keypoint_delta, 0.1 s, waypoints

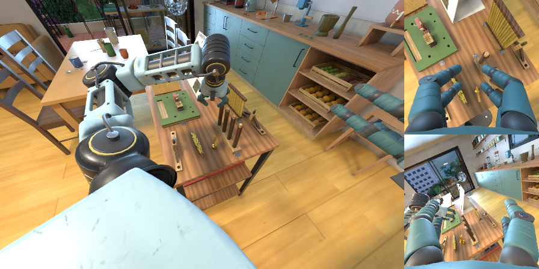R 291 156 178, -9 7 99, 92 38 5, 112, tips 19 -66 131, 19 66 131, -19 66 131, -19 -66 131. L 43 326 447, 5 88 47, 99 2 -14, 34, tips 19 25 131, 19 -25 131, -19 -25 131, -19 25 132. Base. Head 49 50. Camera 542, 0 77 64, 100 0 0

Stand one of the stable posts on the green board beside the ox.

R500500500501500499501500500 L552510442512504479525505494t500500500i500499500m500500500r500500500 B500500500 E498499
